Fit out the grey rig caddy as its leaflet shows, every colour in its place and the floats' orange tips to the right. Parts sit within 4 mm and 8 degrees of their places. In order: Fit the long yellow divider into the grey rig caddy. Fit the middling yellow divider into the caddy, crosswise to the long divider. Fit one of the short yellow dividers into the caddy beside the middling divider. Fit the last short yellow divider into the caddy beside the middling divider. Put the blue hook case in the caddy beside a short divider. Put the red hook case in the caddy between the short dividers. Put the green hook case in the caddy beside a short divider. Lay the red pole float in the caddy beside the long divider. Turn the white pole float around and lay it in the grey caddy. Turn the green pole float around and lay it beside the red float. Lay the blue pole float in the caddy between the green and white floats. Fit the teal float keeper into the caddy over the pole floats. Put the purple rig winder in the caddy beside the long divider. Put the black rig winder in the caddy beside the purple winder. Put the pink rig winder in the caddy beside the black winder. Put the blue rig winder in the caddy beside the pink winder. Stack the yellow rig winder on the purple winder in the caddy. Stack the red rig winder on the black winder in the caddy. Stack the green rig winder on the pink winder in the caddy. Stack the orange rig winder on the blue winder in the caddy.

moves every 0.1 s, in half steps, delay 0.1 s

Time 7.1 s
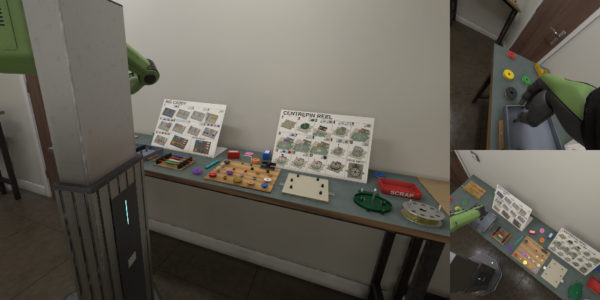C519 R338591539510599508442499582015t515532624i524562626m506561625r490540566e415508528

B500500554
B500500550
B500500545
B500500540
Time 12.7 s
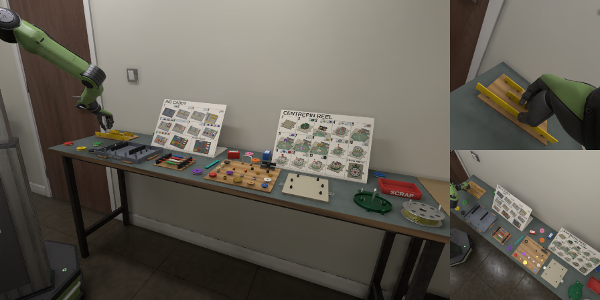C519 R317597616506599508533490594015t515532624i524562626m506561625r490540566e349516536

hold
hold
R502498501
R502502501
R508516502
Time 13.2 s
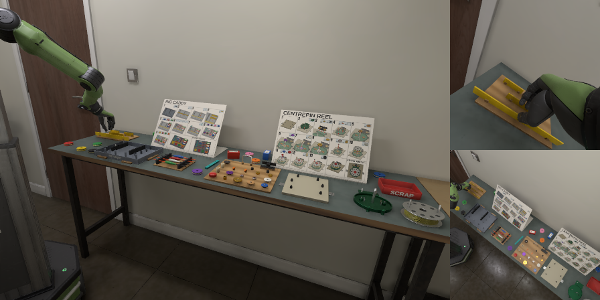C519 R318598618504599509535490593015t515532624i524562626m506561625r490540566e347518536

R513530504498502501500
R512534503
R504532501498500501500
R500526500
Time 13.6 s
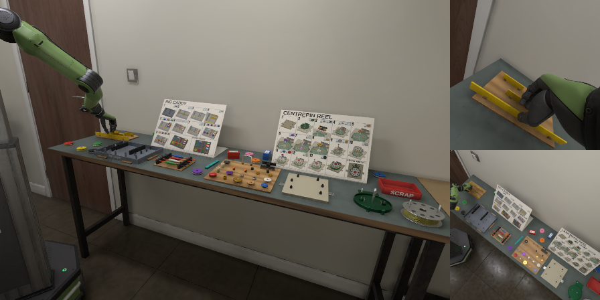C519 R320603618503600508536491593015t515532624i524562626m506561625r490540566e344522536

R500520500498500501500
R500510500
R500504500
hold
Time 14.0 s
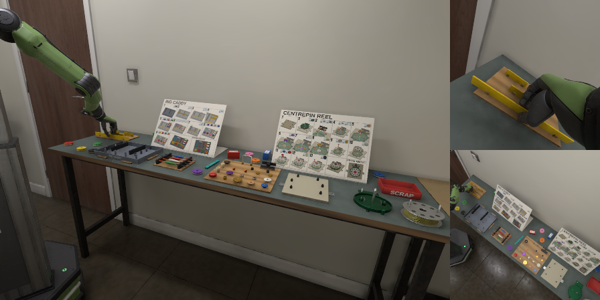C519 R320607618503600507536493593015t515532624i524562626m506561625r490540566e342525535

hold
Rt500505500i500494500m500496500
Rm500495500
Rt500505500i500493499m500495500
Rt500505500i500493499m500495500
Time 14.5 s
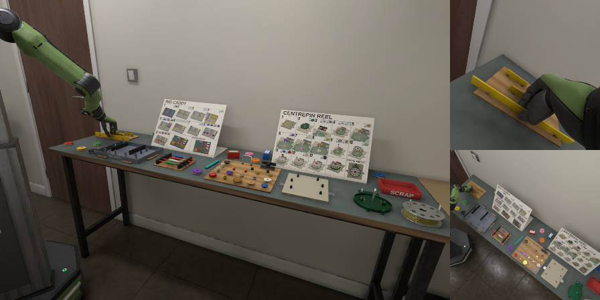C519 R320607618503600507536493593006t515536624i524557626m506557625r490540566e342525535

Rt500504500i500494500m500495500
Rt500505500i500496500m500495500
Rt500504499i499498499m500499499r500500499
Rt501509496i498497497m500498497r500500497
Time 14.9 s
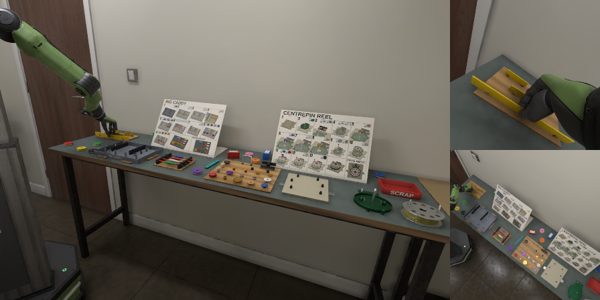C519 R320607618503600507536493593000t515538625i524553626m506553626r490540566e342525535

R500498500500500500500t501513494i498495497m500496497
R500486500t501512495r500500497
R498474499502498499500i499493498m500495498r500500497
R489468495502490499500
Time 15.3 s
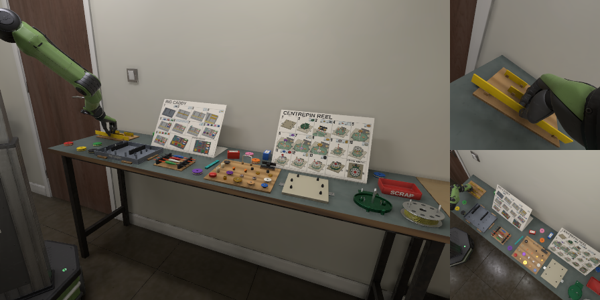C519 R320606618503600507536492593000t515540624i524554625m506554625r490540563e342524535

R477468487502478499500m499494497r500500497
R463472477500468500500
R454478470499466502500r500501497
R453484468498468506500
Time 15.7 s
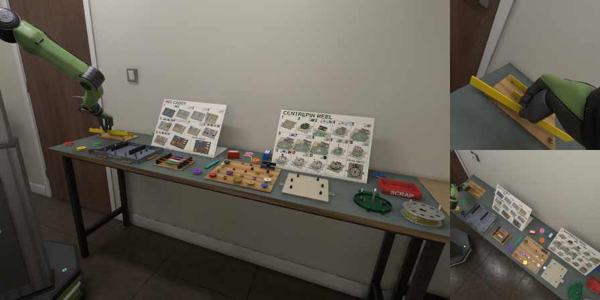C519 R315600615502600509520491598000t515540624i524553625m506553625r490540559e348518535

R458486471500472506500
R474492480499484504500r500501498
R492498491499494502500
hold
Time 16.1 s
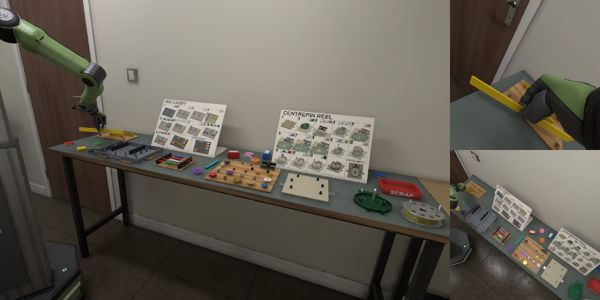C519 R308597611498600509505492600000t515540624i524553625m506553625r490542557e351514534

hold
R500500500 B499500499
B494500491
B484500475
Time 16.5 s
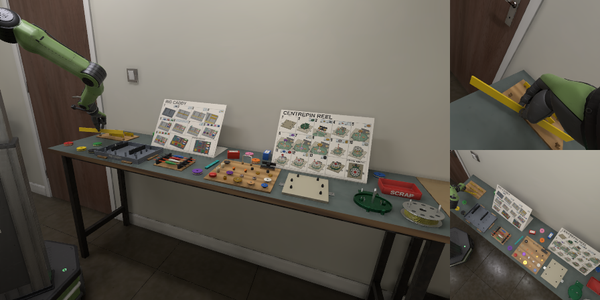C519 R308597610497600508505492600000t515540624i524553625m506553625r490542556e351514534

R503498497 B471501454
B461503432
R509496492 B454504419
B452505417
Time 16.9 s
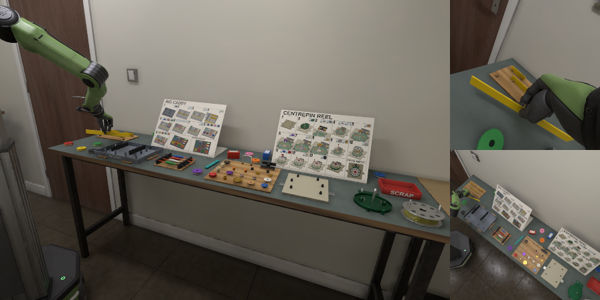C519 R329598594499600508516492598000t515540624i524553625m506553625r490542556e361513518

R500498500 B454505422
B460504432
R495500503 B468504448
Rt502511497i498493497m500495498r500501500 B479503466
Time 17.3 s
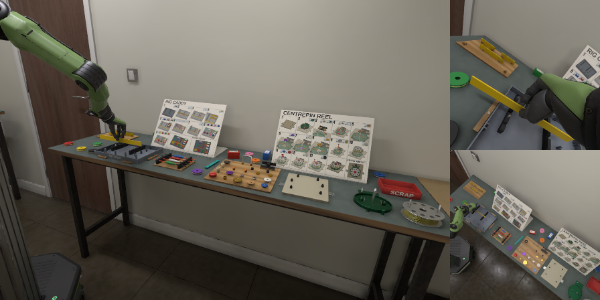C519 R360597562500600509534492594000t515540624i524553625m506553625r490542556e377513481

R496502505 B491502482
B499502485
R496502507 B501502472
B500502460
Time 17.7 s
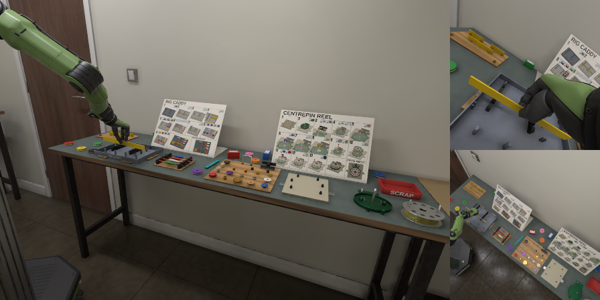C519 R368597553501600509540492591000t515539624i524552625m506554625r490543556e380513467

B499502461
B499502477
hold
hold
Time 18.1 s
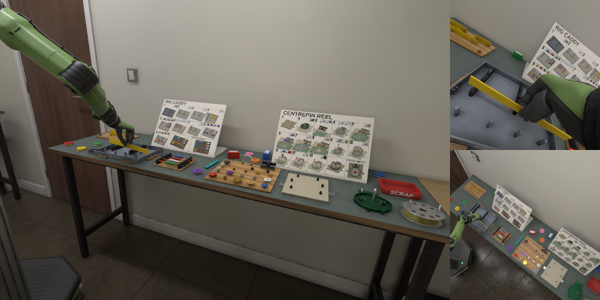C519 R377597543501600509549491587000t515539624i524552625m507554625r490543556e382513456

R496500505
hold
hold
hold
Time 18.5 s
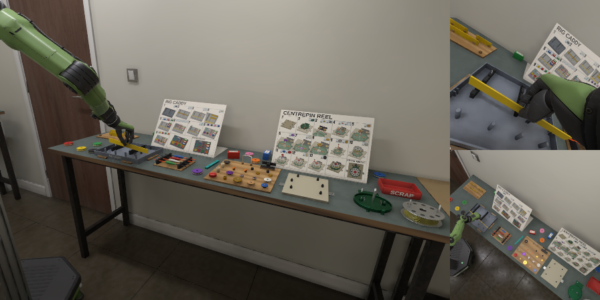C519 R377597544501600509548492587000t515539624i524552625m507554625r490543556e382514457

hold
R492504506501496498500 B500500500
R485508508501494498500
R483508508501492498500
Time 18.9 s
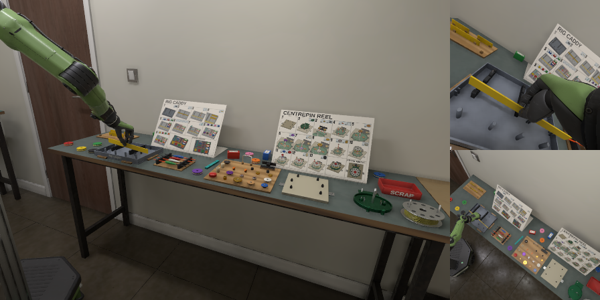C519 R376598545502600509547491588000t515539624i524552625m507554625r490543556e381514456

R483506508499492496500
R485506508499494496500
R485506508501494498500
R490508505
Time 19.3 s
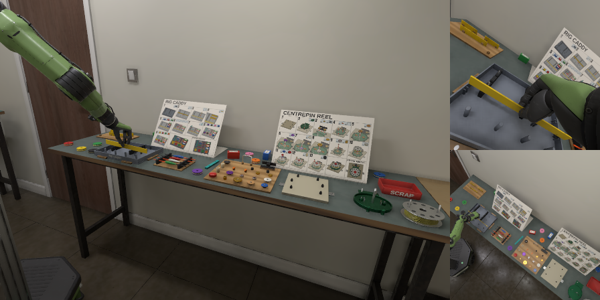C519 R373599546504600509542491590000t515539624i524552625m507554625r490543556e378519456

R493510502500496500500
R498510501
R499508502
R502508501
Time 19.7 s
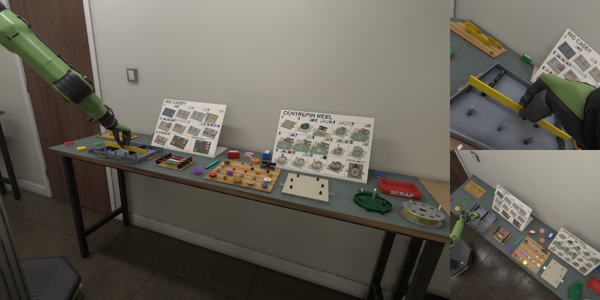C519 R372601547504600509540490591000t515539624i524552625m507554625r490543556e376521456

R502508501
R502508499
R502506499
R502506499
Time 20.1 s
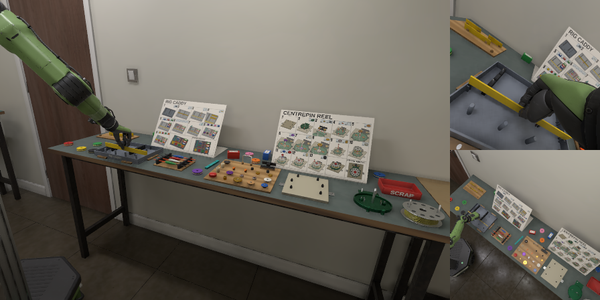C519 R372603547503600509540490591000t515539624i524552625m507554625r490543556e375523456

R500508500
R500510500
R500510500
R500508500
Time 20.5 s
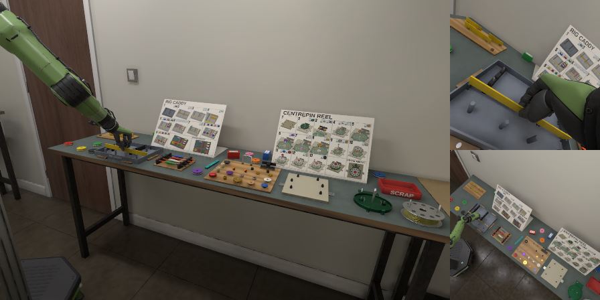C519 R372605547503600509540491591000t515539624i524552625m507554625r490543556e374524456

hold
hold
hold
R498506499
R498512501498500499500
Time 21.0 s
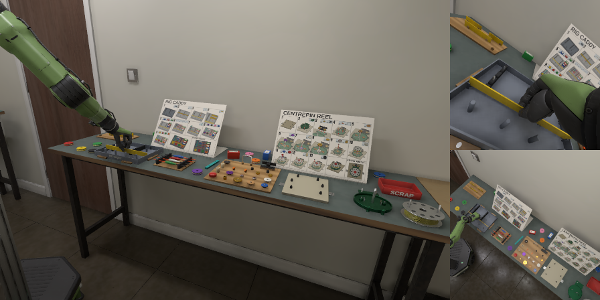C519 R372606547503600509540491591000t515540624i524552625m507554625r490543556e373525456

R498514501
R499512502
R500506500
R500502500
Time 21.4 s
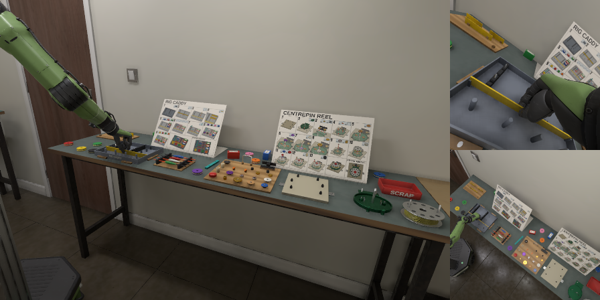C519 R372608547504600508540491591000t515539624i524552625m507554625r490543556e371527456

hold
hold
Rt501506498i499497499m500498499
Rt500501500i500500501m500499500
Rt500498500i500502500m500502500
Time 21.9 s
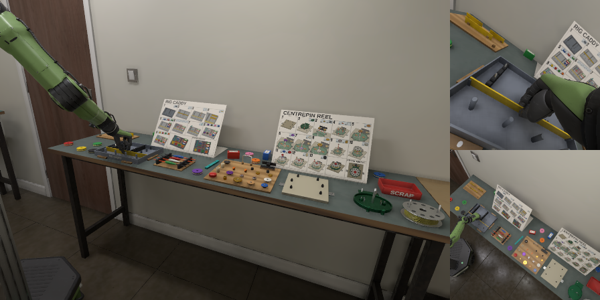C519 R372608547504600508540491591000t515539624i524553625m507554625r490543556e370527456

Rt500497500i500503500m500503500
Rt500496500i501507501m500504500
Rt500495500i500506500m500505500r500499502
Rt500497500r500499505
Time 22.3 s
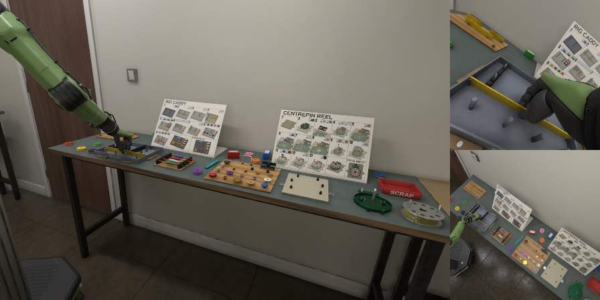C519 R372608547504600508540491591005t515536624i524557626m507557625r490543556e370527456

Rt500498500r500499505
Rr500499506
Rr500499505
R500494500r500499504
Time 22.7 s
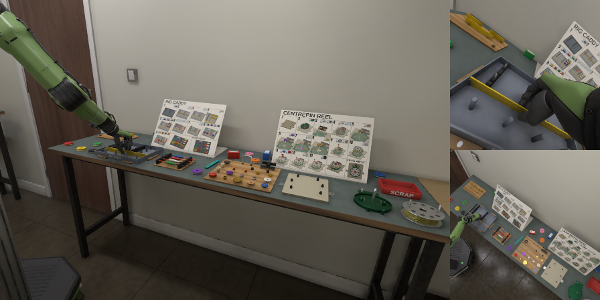C519 R372608547504600508540491591012t515533624i524560626m507560625r490541562e370527456

R498484499
R500468500501498496500
R503454503498494491500
R508450521499496487500t500499500i500501500m500501500
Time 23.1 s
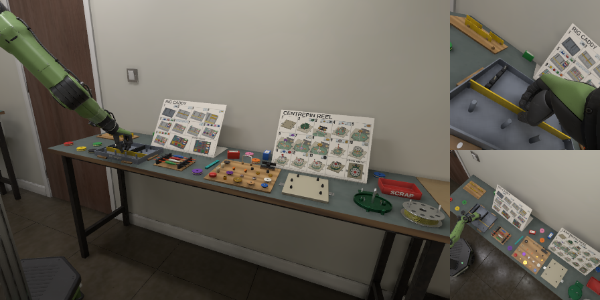C519 R372605547504600508540491591012t515533625i524560626m507560625r490540566e373525456

R508454550501508488500
R503470576502520492500
R492486587502526501500
R481502580502526507500
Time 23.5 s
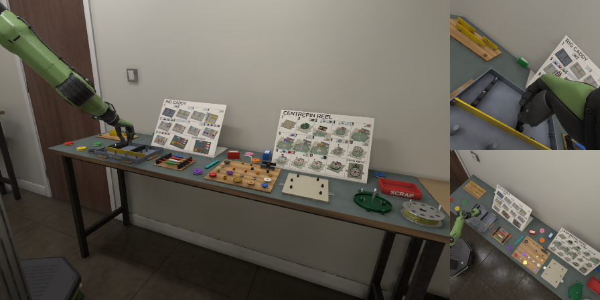C519 R374597556512599508543487589014t515532625i524561626m507561625r490540566e373526462

R475510566501522511500
R478512541500514508500
R488506519501506504500
hold
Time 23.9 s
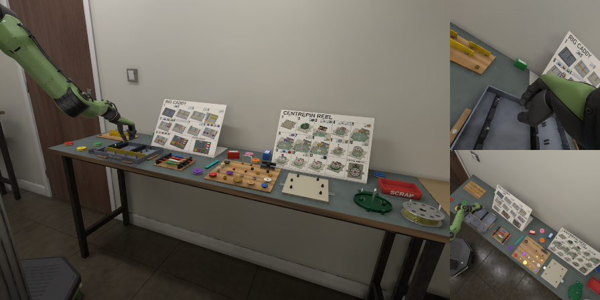C519 R369598569507599507557490582014t515532625i524561626m507561625r490540566e362536473

hold
hold
B504500504
R500500500 B515500514
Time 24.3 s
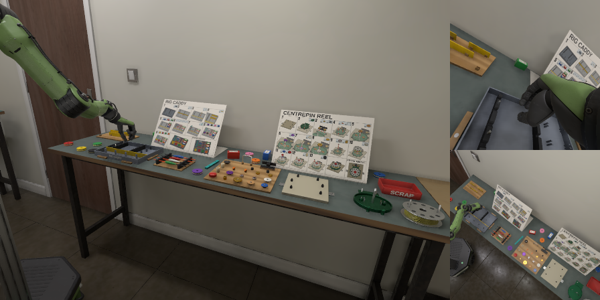C519 R369598569507600507557490581014t515532625i524561626m507561625r490540566e361537473

B531501528
B546502541
R494504513 B555502549
B559502552
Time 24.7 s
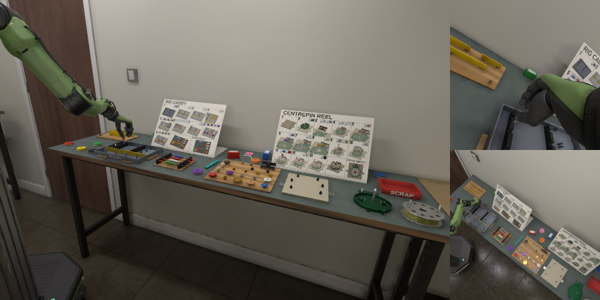C519 R358598586506599508551490585014t515532625i524561626m507561625r490540566e357537490

B557502551
B549502545
B535501533
R502498494 B519500518
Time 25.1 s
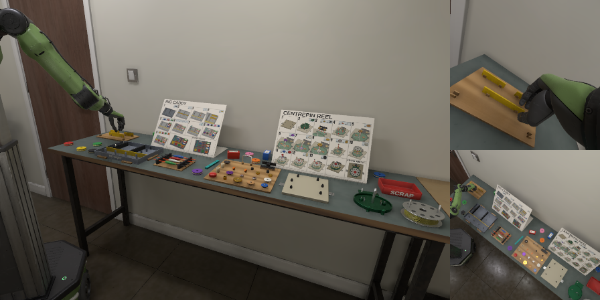C519 R331599621505600508538490592014t515532625i524561626m507561625r490540566e344537525

hold
R507496490
hold
hold
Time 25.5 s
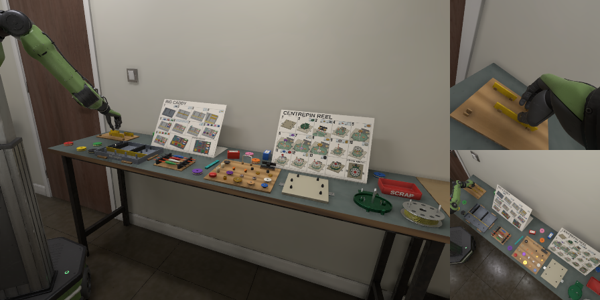C519 R325598626505600509536490593014t515532625i524561626m507561625r490540566e341537531

hold
hold
hold
hold
